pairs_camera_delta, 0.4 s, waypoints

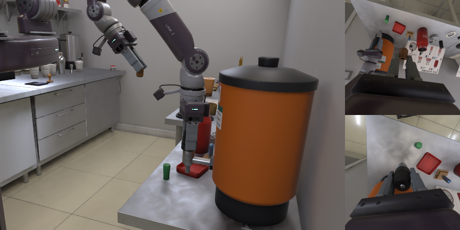R 46 76 776, -5 96 27, -12 -28 95, 42. L -107 -160 930, 60 80 4, 27 -26 93, 21. Base. Camera 430, 4 -96 -27

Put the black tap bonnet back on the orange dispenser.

R: position x=+0 y=+4 z=+1 grip=-10 | L: position x=+0 y=+0 z=+0 grip=-5 | base forward=+0 left=+0 turn_left=+0.0
